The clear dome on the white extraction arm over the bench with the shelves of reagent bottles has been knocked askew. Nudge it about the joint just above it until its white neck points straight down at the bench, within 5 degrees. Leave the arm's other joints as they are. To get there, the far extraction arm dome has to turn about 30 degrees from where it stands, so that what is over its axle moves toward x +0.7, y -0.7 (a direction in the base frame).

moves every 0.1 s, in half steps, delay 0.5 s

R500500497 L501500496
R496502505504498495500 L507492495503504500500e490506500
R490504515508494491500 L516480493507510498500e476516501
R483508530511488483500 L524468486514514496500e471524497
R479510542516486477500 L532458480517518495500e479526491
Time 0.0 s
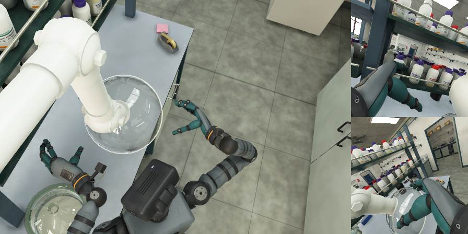C560 R535767402408537513506482598096t515488623i521606624m504606625r487607622l472604602e614808387 L438767367479539590592540504096t515512623i521394624m504394625r487393622l472396602e448772264

R475510549520484475500 L539452478518522494500e484526487
R475508549520484475500 L540450476518522494500
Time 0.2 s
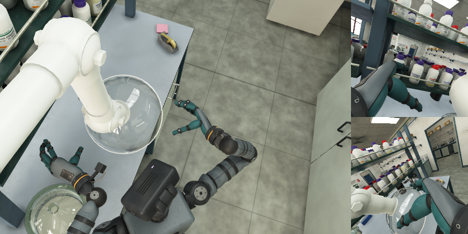C560 R534768402408538513506482598096t515488623i521606624m504606625r487607622l472604602e614808387 L438767367479539590592540504096t515512623i521394624m504394625r487393622l472396602e448772264

R475508552519484474500 L540448473519522495500
R475508552519484474500 L541450472519522495500
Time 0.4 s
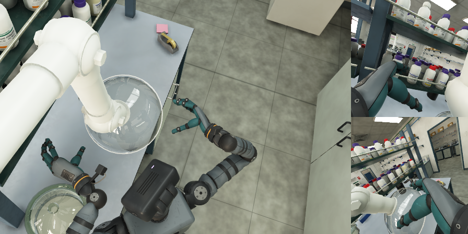C560 R533768404410542511502478598096t515488623i521606624m504606625r487607622l472604602e614808387 L441765367484536592592539501096t515512623i521394624m504394625r487393622l472396602e446774264

R473508553517484475500 L541450474518522494500
R474506551519484477500 L539450478518522494500
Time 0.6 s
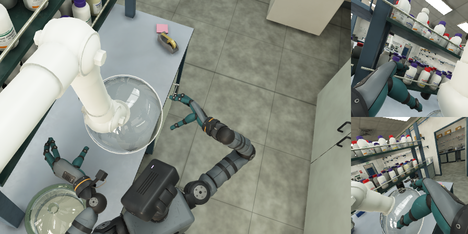C560 R531770410414549509494472596096t515488623i521606624m504606625r487607622l472604602e612809389 L445759365491530595593537497096t515512623i521394624m504394625r487393622l472396602e443776263

R474508551520484475500 L539452480519522495500
R475510549520484475500 L538454482519522495500
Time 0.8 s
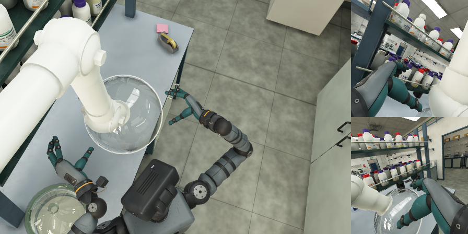C560 R528771416418557507485466593096t515488623i521606624m504606625r487607622l472604602e610809392 L449754362500524597593535491096t515512623i521394624m504394625r487393622l472396602e442779262

R475512547520484475500 L537456489518522494500
R475514544520486475500 L538456495518522494500
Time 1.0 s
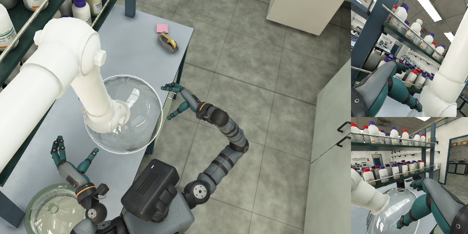C560 R525772422424565506475462589096t515488623i521606624m504606625r487607622l472604602e606808395 L454748360509517598593534486096t515512623i521394624m504394625r487393622l472396602e441781261

R474516541519486474500 L537458502519522495500
R475518537519484474500 L534462509519522495500
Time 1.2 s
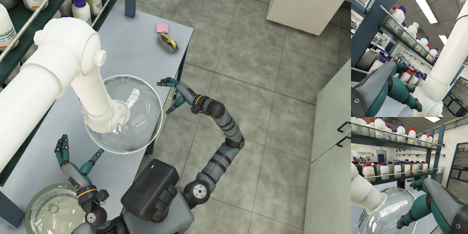C560 R523773428430571506466459584096t515488623i521606624m504606625r487607622l472604602e601807399 L459742358517510598592533481096t515512623i521394624m504394625r487393622l472396602e440782260

R476522532520484475500 L530468520517520495500
R476524527520484475500 L527472527514516496500
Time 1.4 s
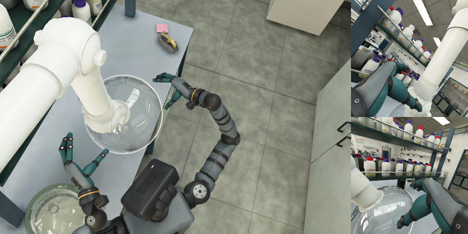C560 R520775434437577507456457579096t515488623i521606624m504606625r487607622l472604602e597806402 L463737356525502597591533475096t515512623i521394624m504394625r487393622l472396602e440782260

R479526519519486477500 L522480530510510498500
R483526512515488481500 L516488531
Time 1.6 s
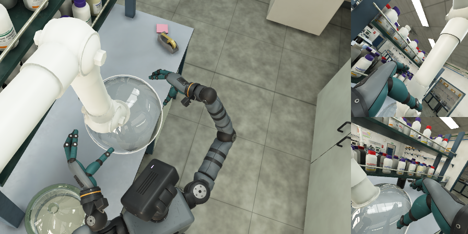C560 R517777439444582509447456573096t515488623i521606624m504606625r487607622l472604602e592805404 L468732356533495594590533470096t515512623i521394624m504394625r487393622l472396602e440781261

R487522507511490483500 L513492526
R490516502509492489500 L509494518
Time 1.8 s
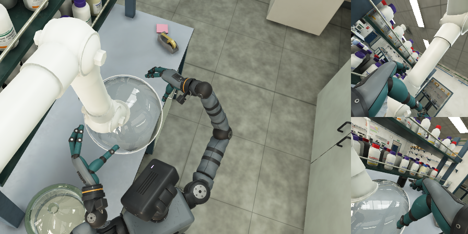C560 R515779443452587512438457566096t515488623i521606624m504606625r487607622l472604602e588804406 L472727358541488591588533465096t515512623i521394624m504394625r487393622l472396602e440780262

R494510498505496494500 L504496508
R498504499503498497500 L503498503500502500500
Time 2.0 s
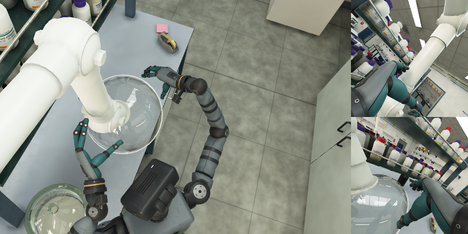C560 R512783446459590515431459559096t515488623i521606624m504606625r487607622l472604602e585803408 L474724362545484588586534462096t515512623i521394624m504394625r487393622l472396602e441777264

hold
Lm501498500
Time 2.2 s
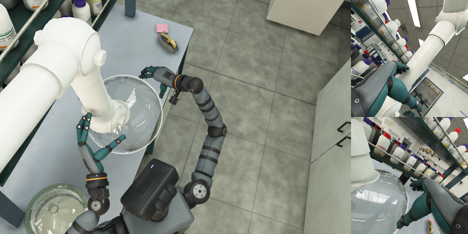C560 R511786448465592518425461554096t515488623i521606624m504606625r487607622l472604602e583803408 L476723365546483587586534461096t515512623i521394624m504394625r487393622l472396602e443774266

hold
hold
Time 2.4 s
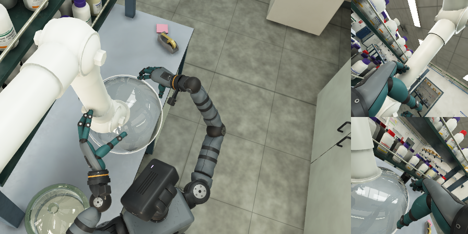C560 R510787448468593520423462551096t515488623i521606624m504606625r487607622l472604602e581803409 L476723367546483587586534462096t515512623i521394624m504395625r487393622l472396602e444772267

Lm502497500
R506500499
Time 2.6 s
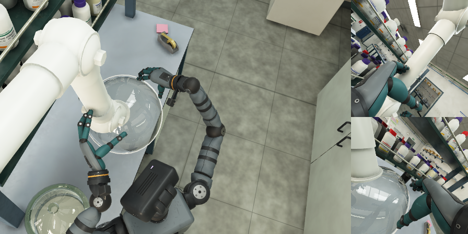C560 R510787448469593521422463550096t515488623i521606624m504606625r487607622l472604602e581803409 L476723367546483587586534462096t515512623i521394624m503395625r487393622l472396602e445771267

hold
Lm502496500
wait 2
R501512493
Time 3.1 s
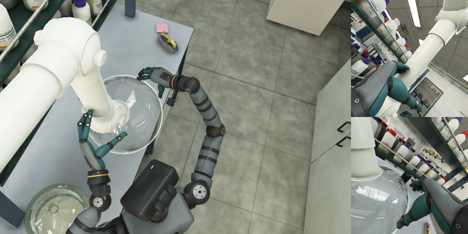C560 R509787448469593520422463550096t515488623i521606624m504606625r487607622l472604602e581803409 L476723367546482587586533462096t515512623i521394624m503395625r487393622l472396602e445771267

R497524487e519510495 Lm501496500
R494532485e518514497 L505498504m501495500
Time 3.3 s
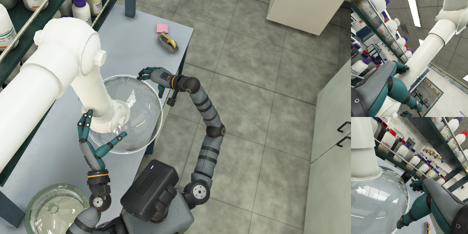C560 R510787448469593520422463550096t515488623i521606624m504606625r487607622l472604602e581803409 L476723367546482587586533462096t515512623i521394624m504395625r487393622l472396602e445771267

R494534485
R495540483502496504500
R497546482503490505500
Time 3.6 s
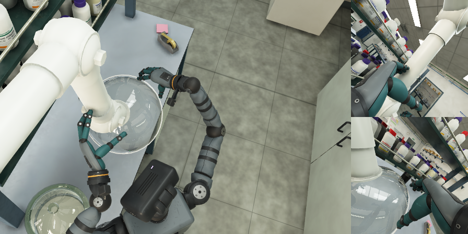C560 R510788448469593520422463550096t515488623i521606624m504606625r487607622l472604602e581803409 L476723367546483587586533462096t515512623i521394624m504395625r487393622l472396602e445771267

R496556476502488507500
R494566469502486507500
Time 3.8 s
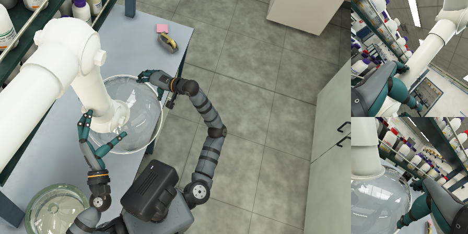C560 R509791447469593521422463550096t515488623i521606624m504606625r487607622l472604602e583804408 L476723367546482587586533462096t515512623i521394624m504395625r487393622l472396602e445772267

R492566465502486507500i502497501
R489564463503486505500
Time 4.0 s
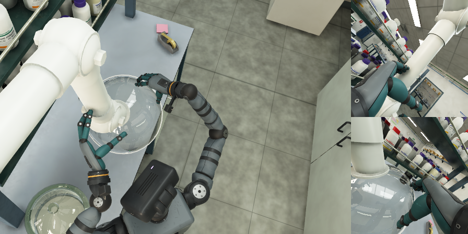C560 R508795445468593521422462550096t515488623i521606624m504606625r487607622l472604602e585807408 L476723367546482587586533462096t515512623i521394624m504394625r487393622l472396602e445771267

R489562460503484505500i502495502
R489558457502484507500
